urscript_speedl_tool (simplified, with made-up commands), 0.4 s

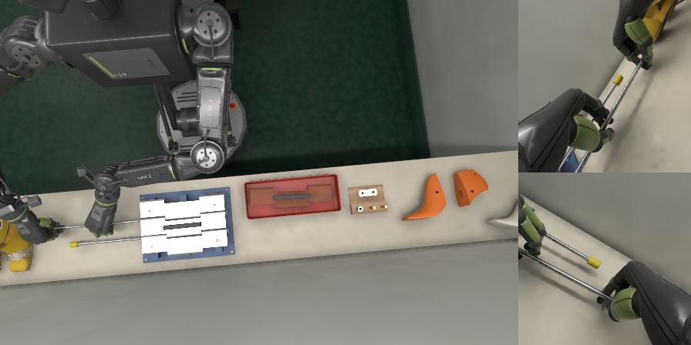R -660 974 -93, 18 98 2, 9 0 -100, 0, tips 8 46 121, 18 46 122, 7 44 67, -10 42 60, -21 40 54. L -503 966 -82, -7 94 -34, 49 32 81, 4, tips 16 -37 124, 24 -57 125, 6 -57 125, -10 -41 62, -21 -40 56. Base. Camera 1861, 0 100 9, 100 0 0

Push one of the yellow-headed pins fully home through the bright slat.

right: speedl(in_tool([0.004, 0.001, 0.002, 0.00, 0.00, 0.00]), a=5)
right: rq_move(255)
right: set_thumb([0.000, 0.000, 0.000])
right: set_index([0.000, 0.000, 0.000])
right: set_middle([0.000, 0.000, 0.000])
right: set_ring([0.000, 0.000, 0.000])
right: set_little([0.000, 0.000, 0.000])
left: speedl(in_tool([-0.003, 0.002, 0.003, 0.00, 0.00, 0.00]), a=5)
left: rq_move(246)
left: set_thumb([0.000, 0.000, 0.000])
left: set_index([0.000, 0.000, 0.000])
left: set_middle([0.000, 0.000, 0.000])
left: set_ring([-0.002, 0.003, 0.006])
left: set_little([-0.001, 0.000, 0.003])
set_base([0.000, 0.000, 0.000])
